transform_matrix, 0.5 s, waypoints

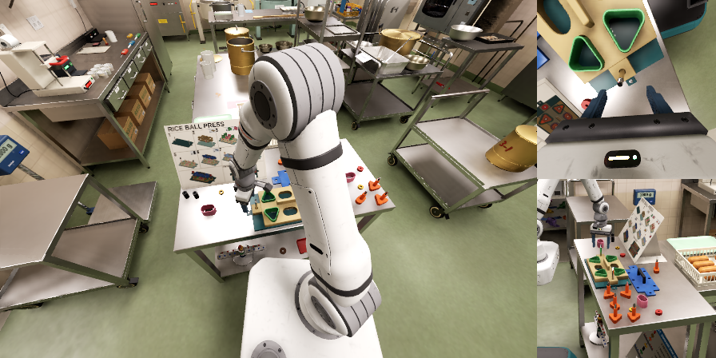R 392 255 82, 1 -1 -100, -98 21 -1, 71. Camera -1 154 735, 62 3 -78, 5 -100 0
matrix: -0.211 -0.977 0.007 0.392 -0.977 0.211 -0.006 0.255 0.004 -0.008 -1.000 0.082; gripper: 0.071

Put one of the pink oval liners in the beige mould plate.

matrix: 0.206 -0.978 0.006 0.381 -0.978 -0.206 -0.001 0.438 0.003 -0.006 -1.000 0.066
